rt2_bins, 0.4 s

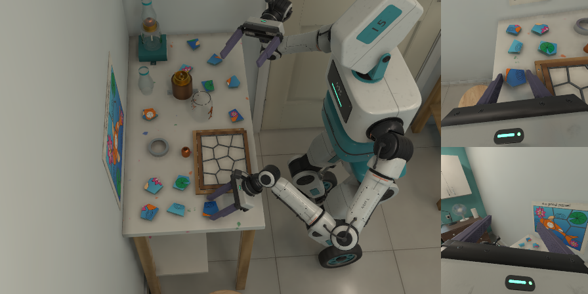R 451 -116 1237, 68 73 -7, 69 -66 -31, 128. L 597 184 823, 72 -3 -70, -4 -100 0, 66. Base. Camera 737 962 2433, -11 -53 -84, -98 18 2

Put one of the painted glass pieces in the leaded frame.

0 128 128 128 128 128 128 0 127 128 132 128 128 126 158 128 128 128
